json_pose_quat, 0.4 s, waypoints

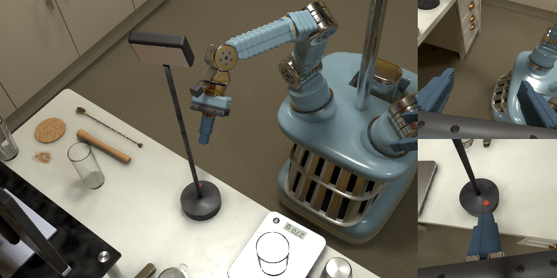R 603 -159 887, 69 20 -69, 28 -96 1, 0. L 324 260 917, 17 -77 -62, -98 -17 -6, 94. Camera 1177 488 2011, -41 -45 -79, -62 78 -12
{"right": {"position": [0.603, -0.159, 0.887], "rotation": [0.053, -0.911, -0.133, -0.387], "gripper": 0.000}, "left": {"position": [0.324, 0.260, 0.917], "rotation": [0.258, 0.680, -0.589, 0.352], "gripper": 0.094}}

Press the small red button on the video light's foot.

{"right": {"position": [0.650, -0.143, 0.857], "rotation": [0.054, -0.912, -0.132, -0.384]}, "left": {"rotation": [0.257, 0.680, -0.590, 0.352]}}
